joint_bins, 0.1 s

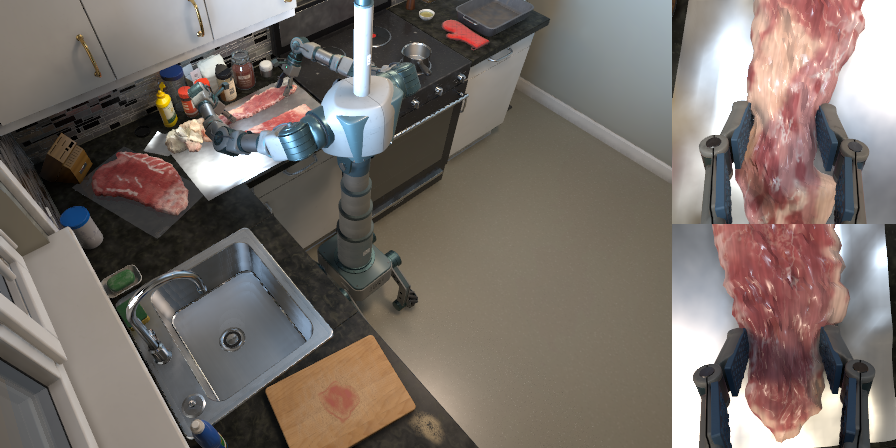R joints 58 15 -39 50 -113 82 -68, 648 -108 935, 8 50 -86, 100 -9 4, 54. L joints 60 21 -42 49 -107 82 -71, 652 180 936, 9 -49 -87, -99 -12 -4, 48. Torso joints 446. Base. Camera -891 828 2289, 47 -37 -80, -64 -77 -1

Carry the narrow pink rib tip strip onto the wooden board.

128 129 128 131 128 130 130 121 128 129 128 131 128 129 130 108 128 128 128 128
